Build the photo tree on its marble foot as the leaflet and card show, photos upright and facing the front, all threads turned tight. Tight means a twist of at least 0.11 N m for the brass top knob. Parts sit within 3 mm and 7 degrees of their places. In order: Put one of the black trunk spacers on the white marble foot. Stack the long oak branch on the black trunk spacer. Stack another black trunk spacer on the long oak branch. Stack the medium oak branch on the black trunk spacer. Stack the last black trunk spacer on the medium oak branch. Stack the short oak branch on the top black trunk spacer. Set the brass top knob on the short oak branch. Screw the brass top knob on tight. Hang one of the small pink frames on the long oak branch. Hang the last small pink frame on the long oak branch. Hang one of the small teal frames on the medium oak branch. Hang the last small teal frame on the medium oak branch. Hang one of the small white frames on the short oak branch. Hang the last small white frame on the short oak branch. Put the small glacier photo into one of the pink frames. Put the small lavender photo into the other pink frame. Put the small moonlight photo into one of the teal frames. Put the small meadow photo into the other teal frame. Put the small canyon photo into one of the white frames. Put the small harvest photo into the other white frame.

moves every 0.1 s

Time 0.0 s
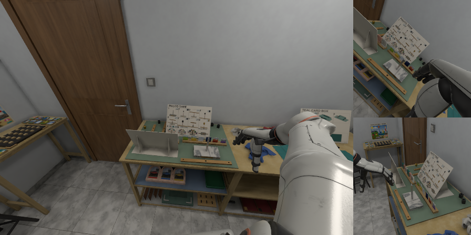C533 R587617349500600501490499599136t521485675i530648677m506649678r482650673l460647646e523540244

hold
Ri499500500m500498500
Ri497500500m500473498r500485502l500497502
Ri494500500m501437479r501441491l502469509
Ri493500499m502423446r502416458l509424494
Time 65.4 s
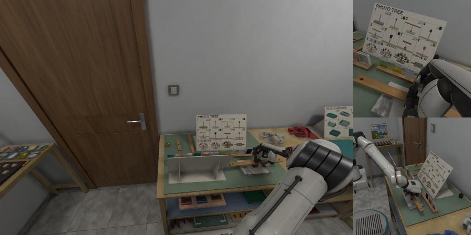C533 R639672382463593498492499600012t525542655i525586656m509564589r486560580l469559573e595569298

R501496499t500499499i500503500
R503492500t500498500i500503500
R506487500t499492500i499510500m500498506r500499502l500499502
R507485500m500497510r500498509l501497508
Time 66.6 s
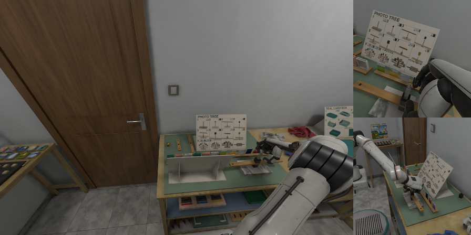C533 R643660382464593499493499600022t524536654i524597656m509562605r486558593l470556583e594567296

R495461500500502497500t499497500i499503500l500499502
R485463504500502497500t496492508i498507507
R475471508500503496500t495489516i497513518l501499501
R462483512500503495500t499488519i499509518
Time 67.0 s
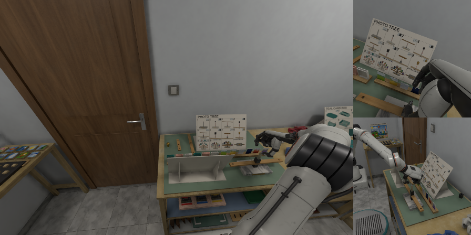C533 R636646385470595501498499600038t520526667i521609670m509562605r486557594l470555584e584558292

R452491515501504495500t503490514
R447497517501504494500t502495507i501504505
R447498517501505494500t500495502i500504502
R448499517500505494500t501498500
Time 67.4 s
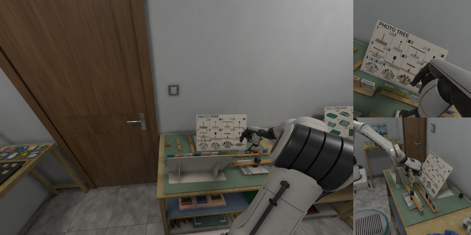C533 R613645393478597503505498600049t522518677i522614678m509562605r486557594l470555584e567547288

R448498516500505494500t502499500
R447498517501505493500t499501500
R447498517501505493500
R447498517500505493500
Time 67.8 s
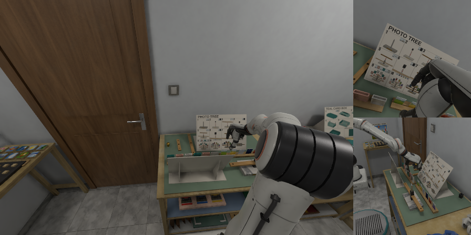C533 R591645400488599505513497599049t521518677i522614678m509562605r486557594l470555584e553542283

R449499517500505493500
R454499516500504494500
R457499514500504495500
R461499513500504495500
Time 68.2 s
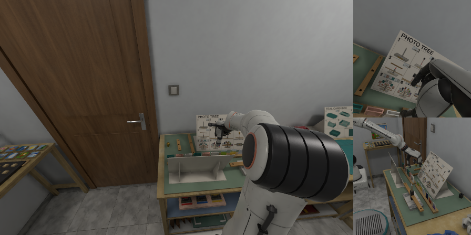C533 R571645407498600504519496598049t521518677i522614678m509562605r486557594l470555584e546540280

R461500513500504495500
R462501513500504496500
R462505513500504496500
R462509513500504495500
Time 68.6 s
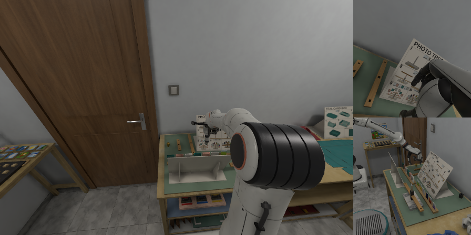C533 R554647413505600503525495597049t521518677i522614678m509562605r486557594l470555584e542541283

R459513514500504495500
R458519514500504495500
R456526515499504494500
R456528516499504494500
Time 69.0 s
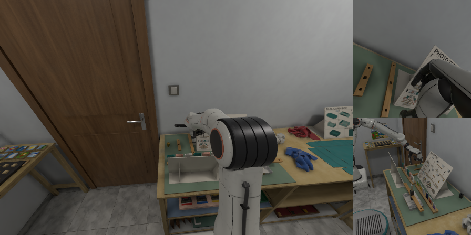C533 R536656420514599501531495595049t521518677i522614678m509562605r486557594l470555584e535544294

R458528515500504495500
R460528514500503496500
R463527512500503496500
R471526510500502497500
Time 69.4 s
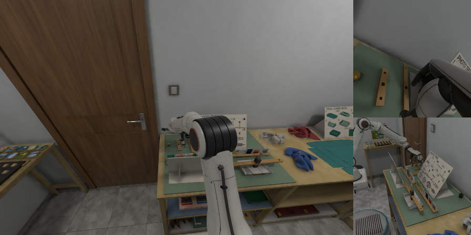C533 R519669426521598499536493593049t521518677i522614678m509562605r486557594l470555584e526553307

R479525507500501498500
R489521503
R495516501
R499508500
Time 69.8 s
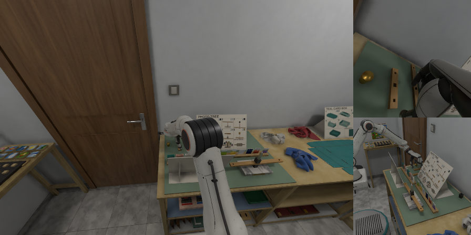C533 R514678427522597498536493593049t521518677i522614678m509562605r486557594l470555584e521559314

hold
hold
hold
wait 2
R502499499
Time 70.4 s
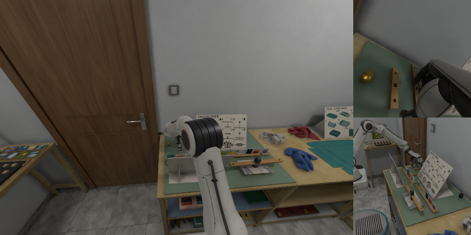C533 R514678427522598499536493593049t521518677i522614678m509562605r486557594l470555584e521559314

hold
R502499499
hold
hold
hold
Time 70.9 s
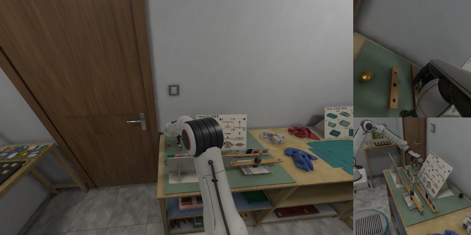C533 R515678427522598499536493593049t521518677i522614678m509562605r486557594l470555584e521559314

R499500499500501500500
R498502499
R498504500500501500500
R498504500
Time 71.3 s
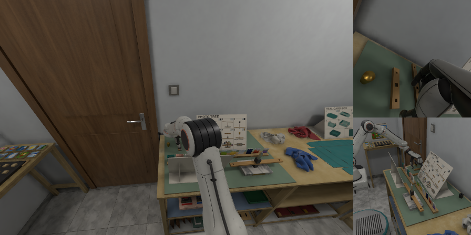C533 R514679427522598498537493592049t521518677i522614678m509562605r486557594l470555584e521560315

R498504499500502500500
R498504499
R498504500
R499504500
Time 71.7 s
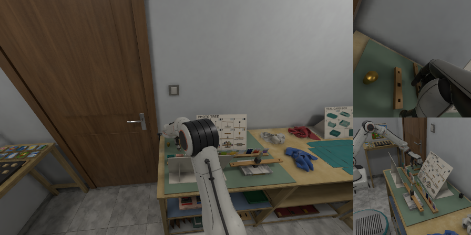C533 R513681428522598498539493592049t521518677i522614678m509562605r486557594l470555584e519561316

R501504499
R501505499
R501505499
R501505499
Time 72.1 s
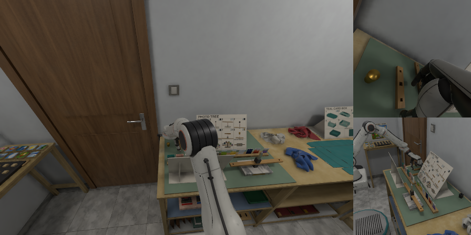C533 R513684428522598498539493592049t521518677i522614678m509562605r486557594l470555584e519562317

R501505499
R501505499
R500504499
R501499499
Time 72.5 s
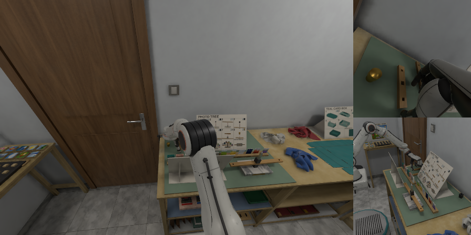C533 R512686428522598498539493592049t520518677i522614678m509562605r486557594l470555584e519563318

hold
R501499499t501500500
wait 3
R501499500
R500498505
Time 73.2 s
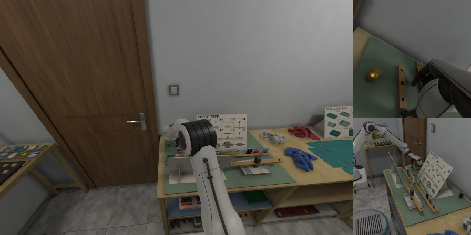C533 R513685428522598498539493592049t521518677i522614678m509562605r486557594l470555584e519563318

R499497511
R499498517
R499499521
R498499523
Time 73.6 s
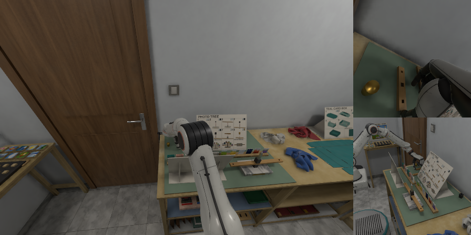C533 R511685436522598497539494592049t521518677i522614678m509562605r486557594l470555584e518567322

R498499523
R499498521
R499498520
R499499517
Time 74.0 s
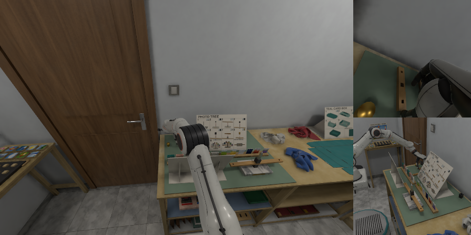C533 R511685446522598497539494592049t521518677i522614678m509562605r486557594l470555584e517574327

R499499512
R499499506
hold
hold
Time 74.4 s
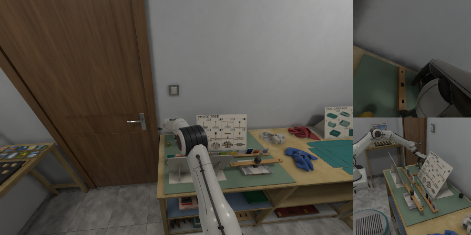C533 R510685448522598498539493592049t521518677i522614678m509562605r486557594l470555584e517577329

hold
R502490498
R504482494500501499500
R509478487495501494500
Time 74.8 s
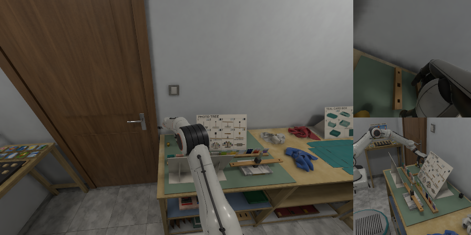C533 R511680446524597497540493592049t521518677i522614678m509562605r486557594l470555584e517574328

R514480481489502489500
R518483478486502485500
R520486475484502483500
R520493475485503485500
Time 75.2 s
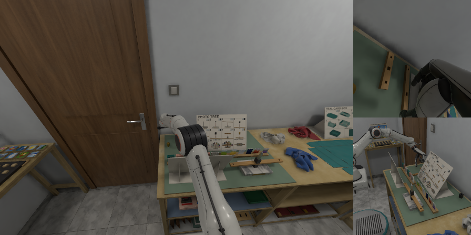C533 R519673437541589480541501591049t521518677i522614678m509562605r486557594l470555584e516575327

R518500479489502488500
R513506485493501493500
R507510492
R503507496
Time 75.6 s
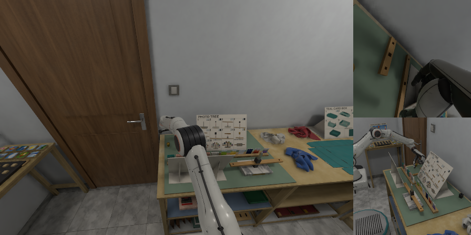C533 R525676430550581470543506590049t521518677i522614678m509562605r486557594l470555584e515577329

R501502498
hold
hold
R501500499
R502502500
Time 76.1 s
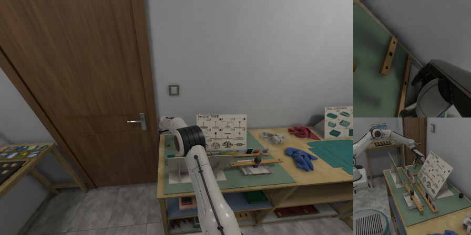C533 R525676430550581470543507590049t521518677i522614678m509562605r486557594l470555584e515577329

R502504500
R502504500
R502504499500499500500
R503504499
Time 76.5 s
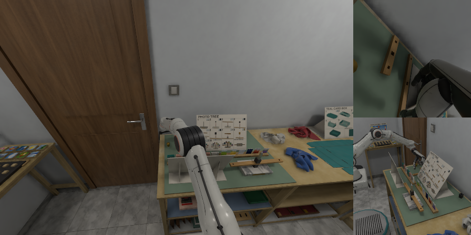C533 R526678430550581470543507590049t521518677i522614678m509562605r486557594l470555584e515578329

R503504500
R502504500500500499500
R501505499
R501505499
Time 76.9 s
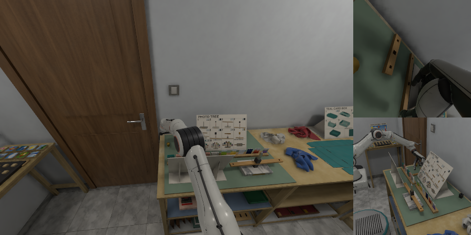C533 R526680430551580470543506590049t521518677i522614678m509562605r486557594l470555584e515579330

R501505499
R501505499
R500504499
R501504499
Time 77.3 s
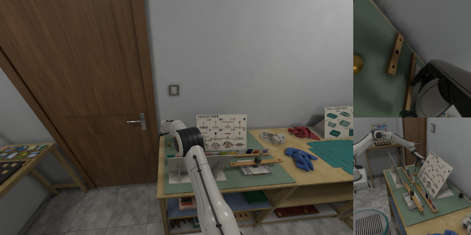C533 R526683431551580470543506590049t521518677i522614678m509562605r486557594l470555584e514580331

R501504499
R501505499
hold
R501498499
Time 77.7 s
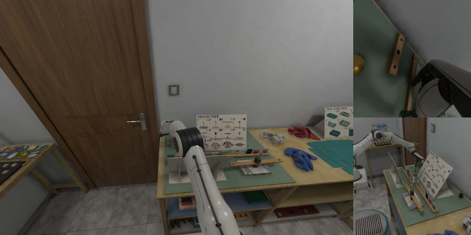C533 R526684431551580470543506590048t521518677i521614678m509562605r486557594l470555584e514581331

hold
R501499499i500501501
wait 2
Ri500501500
hold
R501501498499499501500
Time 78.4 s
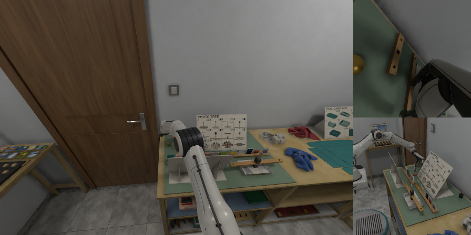C533 R526684431551581470543506590049t521518677i521614678m509562605r486557594l470555584e514581331

R499501498
R494501498499500501500i501501500
R488501498
R483501498i502500500
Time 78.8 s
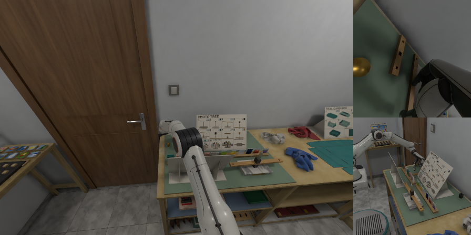C533 R523684430551581470543507590050t521518677i519616678m509562605r486557594l470555584e513581331

R480502497
R478502497i503499500
R478502497i504498500
R480501496
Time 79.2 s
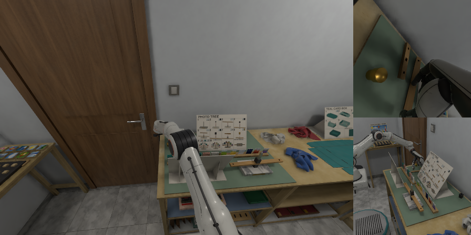C533 R513684430551581470542507590050t521518677i521617678m509562605r486557594l470555584e509584331

R484501496
R487501497i502497501
R491501498
R495501498
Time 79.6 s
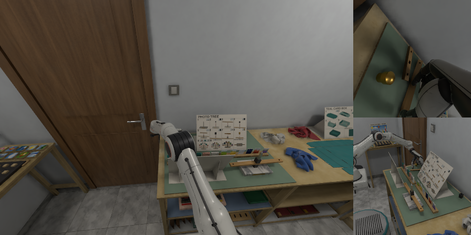C533 R508684429551581470543507590050t521518677i521617678m509562605r486557594l470555584e506586331

Ri502496500
Ri502495500
hold
R500502498i502496500
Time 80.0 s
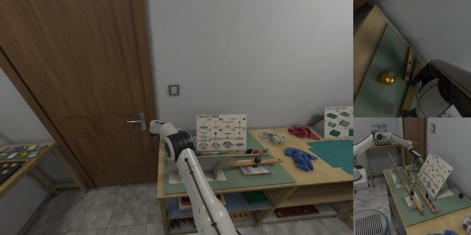C533 R508684429551581470543507590049t521518677i521616678m509562605r486557594l470555584e506586331

R503502497i502495500
R505501495
R506501494i501496500
R505501493
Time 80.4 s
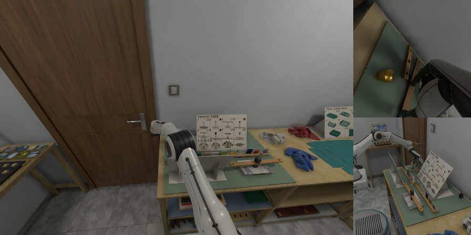C533 R509683428551581470542507590049t521518677i522614678m509562605r486557594l470555584e507584330

R503502492
R501501492
R499500492
R499500491
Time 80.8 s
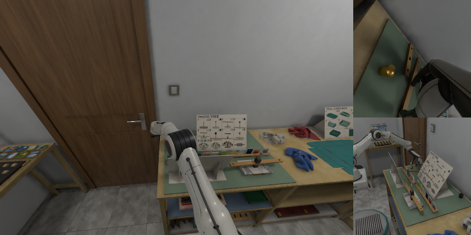C533 R509684425551581470542507590048t521518677i522613678m509562605r486557594l470555584e507582329

R499500492i500498500
R499500492
R499501494
R500501495
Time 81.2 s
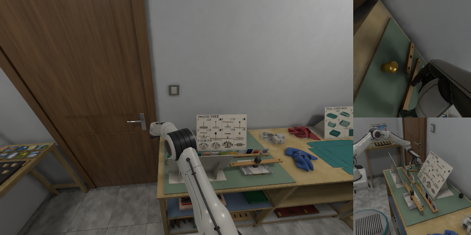C533 R509684423551581470542507590048t521518677i521614678m509562605r486557594l470555584e507580328

R501500497i500498500
Ri500498500
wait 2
R502492499500501501500
R503484500501503502500
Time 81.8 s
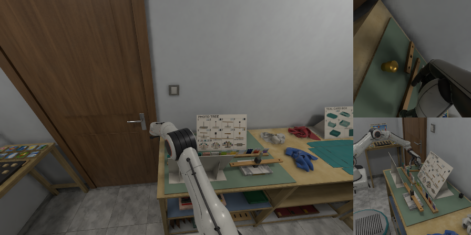C533 R509683422550581469542508590048t521518677i521613678m509562605r486557594l470555584e507579327

R506484502504510506500i501500500
R508490504506518509500t500502500i500497495
R510494505508523511500t500506494i500492485
R510496503510524511500t501511485i502489479
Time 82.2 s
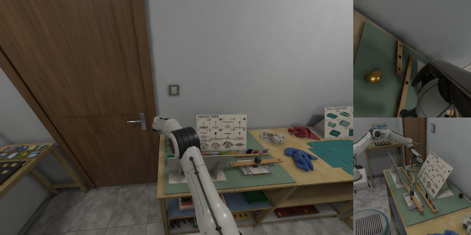C533 R510679424532589467562507578042t522521676i522607672m509562605r486557594l470555584e511578328

R509497502512524510500t501509483i502491485
R508498501513524508500t500502491i501497493
R508499501513524507500t500504491i500497499
R508500500513524506500t500502498
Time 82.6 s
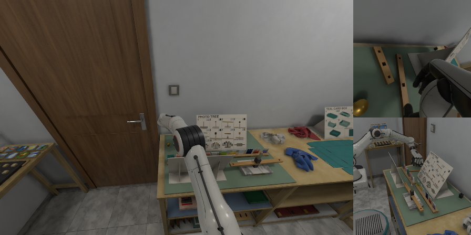C533 R512679426508597478586504551029t522530660i523599656m509562605r486557594l470555584e515576328

R507501500514524505500t501506497i501494498m500500498r500501498l500501498
R506501499515524504500t501502498i500499500m500500501r500501500l500501500
R505502499515523502500t501503497m500500501r500500501l500500501
R504503499515524500500t500499500i500500501m500500501r500500501
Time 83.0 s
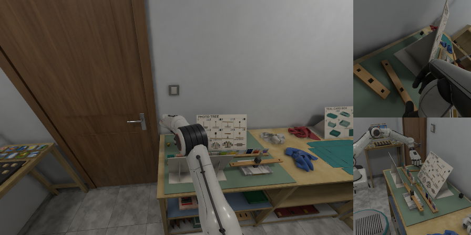C533 R514680427497600500598503517023t523535655i524597656m509562605r486557593l470556584e516574327

R503504499514523499500t501505498i501495498m500500497r500500497l501500498
R502505499513522498500t500501500i500501500m500501500r499500500l501500500
R501506498511519497500t500501499m500500501r500500501
R501507499509515497500
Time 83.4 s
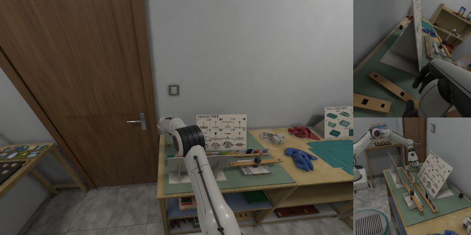C533 R515682428503598521599500484021t524537655i524597656m509562605r486557593l470556584e514576328

R502511501506509499500
R503514502
R502510501
hold
